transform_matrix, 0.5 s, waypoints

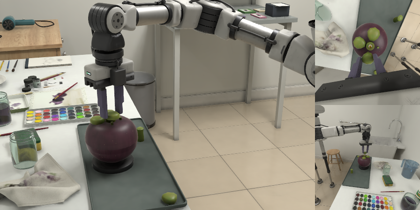R 787 52 167, 0 0 -100, -78 -63 0, 33. Camera 694 1032 568, -2 -93 -37, -100 2 -1
matrix: 0.631 -0.775 0.002 0.787 -0.775 -0.631 -0.004 0.052 0.005 0.001 -1.000 0.167; gripper: 0.033

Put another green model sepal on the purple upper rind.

matrix: 0.627 -0.779 0.002 0.787 -0.779 -0.627 -0.005 0.052 0.005 0.001 -1.000 0.158; gripper: 0.027
